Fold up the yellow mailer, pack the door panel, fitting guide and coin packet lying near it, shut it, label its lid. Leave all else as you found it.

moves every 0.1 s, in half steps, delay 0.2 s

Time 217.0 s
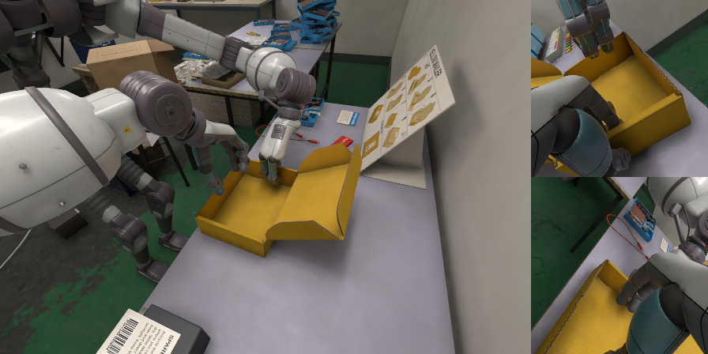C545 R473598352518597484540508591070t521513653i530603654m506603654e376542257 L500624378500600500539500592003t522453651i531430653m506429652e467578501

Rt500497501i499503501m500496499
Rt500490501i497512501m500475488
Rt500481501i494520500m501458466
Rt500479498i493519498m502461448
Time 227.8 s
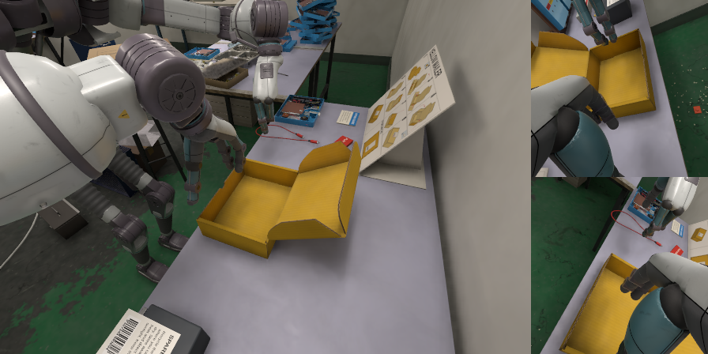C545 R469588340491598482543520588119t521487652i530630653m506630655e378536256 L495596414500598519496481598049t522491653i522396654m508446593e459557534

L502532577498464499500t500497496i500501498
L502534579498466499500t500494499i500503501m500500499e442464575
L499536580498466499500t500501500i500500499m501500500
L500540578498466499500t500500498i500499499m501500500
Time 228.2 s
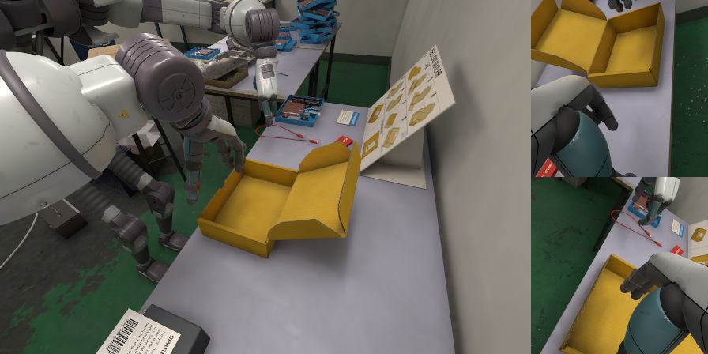C545 R469588340491598482543521588119t521487652i530630653m506630655e378536256 L494602428496598517474482595042t522485650i522399650m508446593e450554546

L502542573498466499500t500497502i500504500m500500499
L501544562500470500500t500490501i501510499m500501496
L500548555500474500500t498501497i500499499m499500500
L499554551500478500500
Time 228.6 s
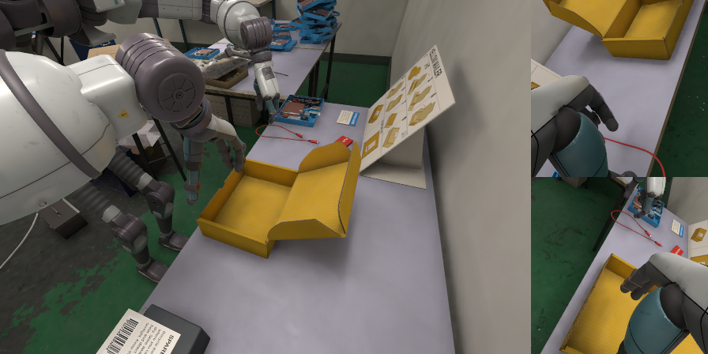C545 R469588340491598482543521588119t521487652i530630653m506630655e378536257 L494612445491599514449483585035t522481652i522405650m509446591e435545561

L500554547499480497500
L501536528499488497500t501502499m500500501
L500514511t501501500
Lt499500500
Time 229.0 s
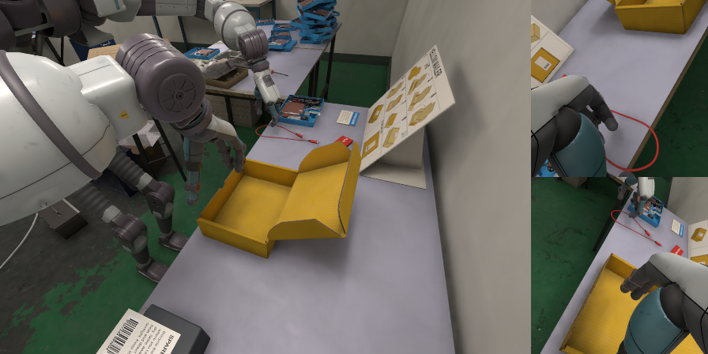C545 R469588340491598482543521588119t521487652i530630653m506630655e378536256 L494622453490599512438484577041t521484647i522400649m508446592e429542566

Lt501500500
Lt501500500
L498508499
L499522502
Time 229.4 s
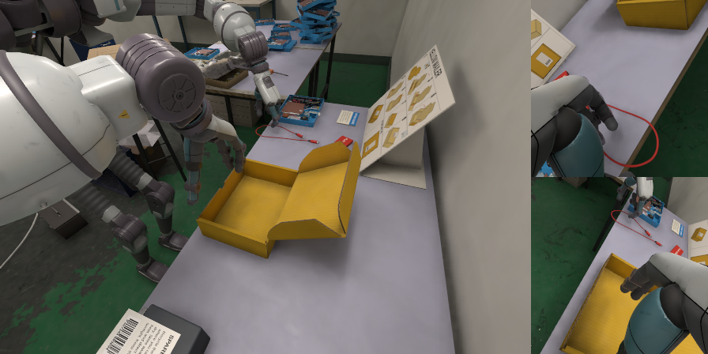C545 R469588340491598482543521588119t521487652i530630653m506630655e378536257 L494622453490599512438484577041t521484648i522400649m508446593e429542566

L499532502
L500528500
L501518498
L500508500
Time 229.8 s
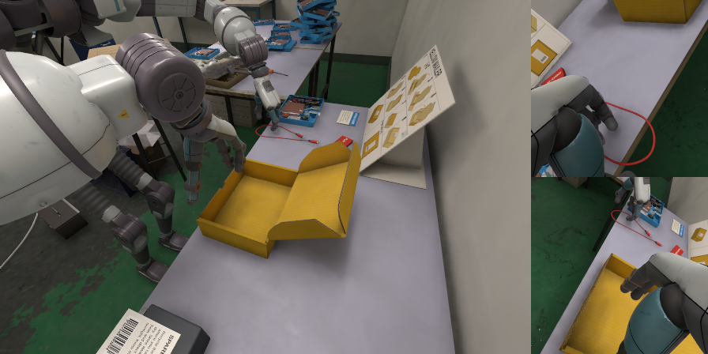C545 R469588340491598482543521588119t521487652i530630653m506630655e378536257 L494627454490599512438484577041t522484648i522400649m508446593e429543565

L499506502
Li500498501
hold
L498504499
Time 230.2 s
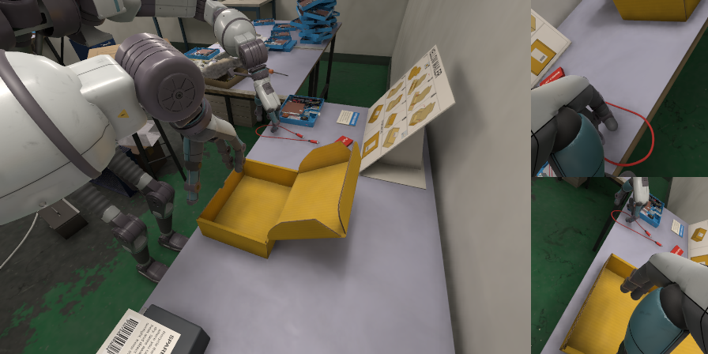C545 R469588340491598482543521588119t521487652i530630653m506630655e378536257 L494628453491599511438485577041t522484648i522401649m508446593e429544565

L493504483i500497501
L487504464
L483504452
L481504447i500496500
L483502447e528530470
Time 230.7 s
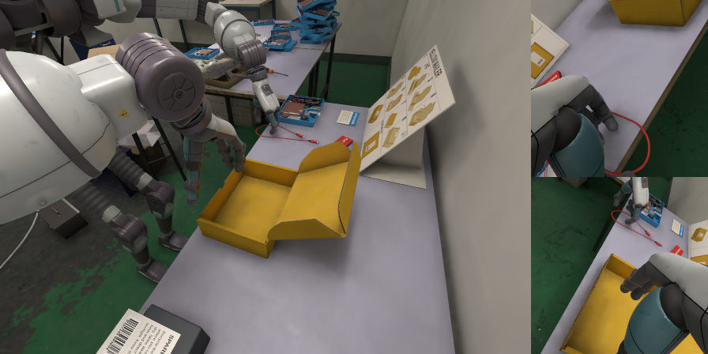C545 R469588340491598482543521588119t521487652i530630653m506630655e378536257 L493628449491599511438485577041t522484648i522401649m508446593e431546564

L485502448i500496500
L489502447
L491502448
L493502447
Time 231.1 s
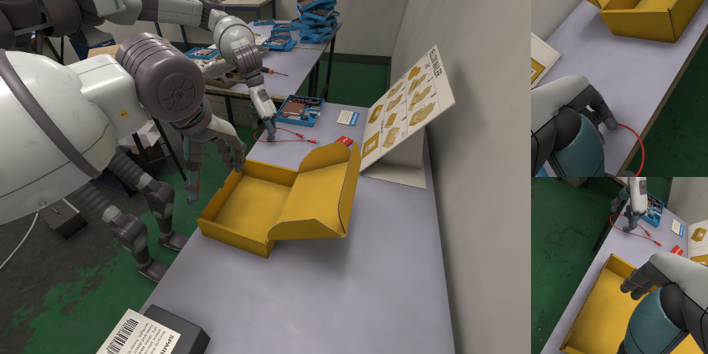C545 R469588340491598482543521588119t521487652i530630653m506630655e378535257 L490628438491599512438485577042t522484648i521399649m508446593e436552559

L494504445
L498504446
L500504447i500498501
L504504446
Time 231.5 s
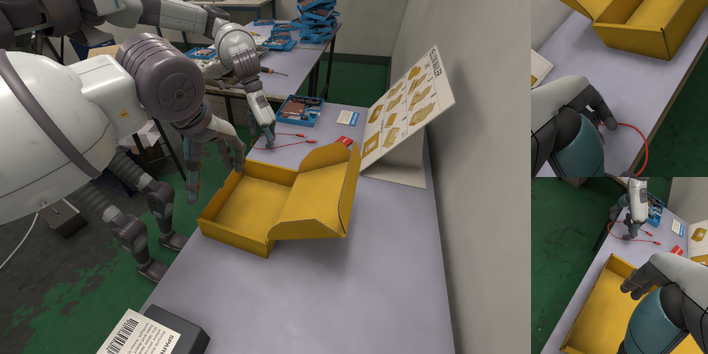C545 R469588340491598482543521588119t521487652i530630653m506630655e378535257 L489628427490599512438485577042t522485648i521399648m508446593e441560551

L509504446
L509504446
L507500450
L506472466e526502469
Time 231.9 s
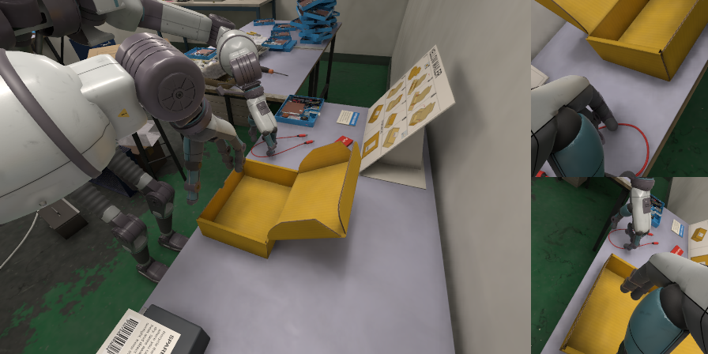C545 R469588340491598482543521588119t521487652i530630653m506630655e378535257 L490628415490599512438485577041t522485648i522400649m508446593e448569540

L505442485
L503446497i500501500
Li500502499
hold
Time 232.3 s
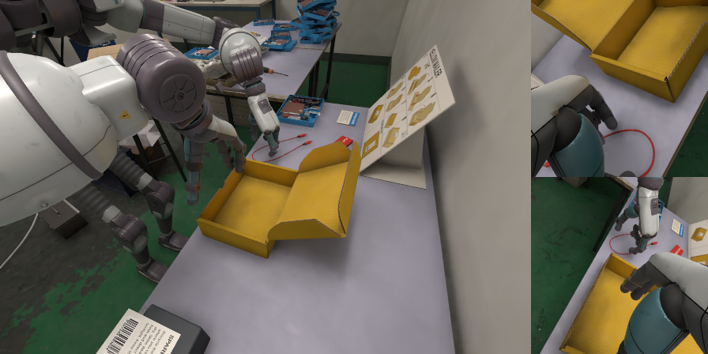C545 R469588340491598482543521588119t521487652i530630653m506630655e378536257 L491619411491599512438485577043t522485648i521397650m508446593e452568536

L500500500
L500500500
hold
hold
